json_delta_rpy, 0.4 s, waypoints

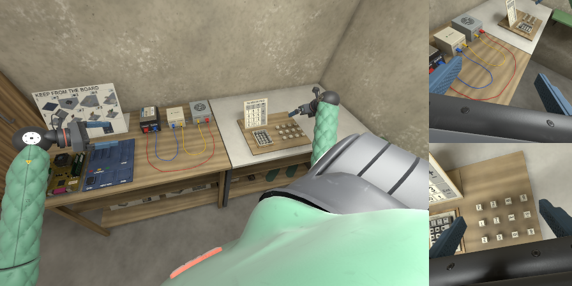R 455 -894 172, 52 -21 -83, -38 -92 0, 110. L 732 1 337, -1 -91 -42, -100 2 -1, 110. Base. Camera 122 -50 839, 51 -38 -77, -59 -81 0

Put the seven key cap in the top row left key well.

{"right": {"position": {"x": 8.5, "y": 13.0, "z": -52.0}, "grip": 0.54}, "left": {"position": {"x": 0.3, "y": -0.3, "z": -0.1}, "rotation": {"roll": -0.1, "pitch": -0.1, "yaw": 0.0}}, "base": {"forward": 0.3, "left": 0.7, "turn_left": 0.0}}
